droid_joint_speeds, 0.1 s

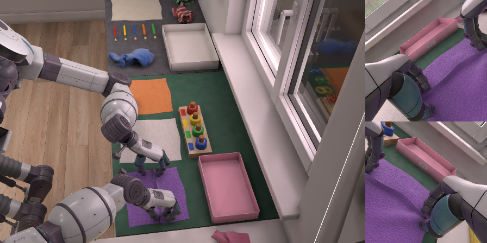R joints 127 75 -101 119 60 -51 44, 699 -334 21, 0 0 -100, 98 21 0, 16, tips 22 40 153, 30 75 154, 6 78 154. L joints 95 15 -70 115 25 -106 76, 669 -134 23, 5 0 -100, -100 0 -5, 38, tips 21 -24 153, 30 -82 155, 6 -83 155. Torso joints 285. Base. Camera 675 -1175 1287, 7 72 -69, 100 -6 4

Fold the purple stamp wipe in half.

[0.00, 0.00, 0.00, -0.01, 0.00, 0.00, 0.00, 0.85, 0.000, 0.000, 0.000, 0.000, 0.000, 0.000, 0.000, 0.000, 0.000, 0.01, -0.02, 0.01, -0.06, 0.00, 0.03, -0.02, 0.83, -0.008, 0.069, 0.009, 0.000, 0.000, 0.000, 0.000, 0.000, 0.000, 0.000, 0.000, 0.000, 0.00]
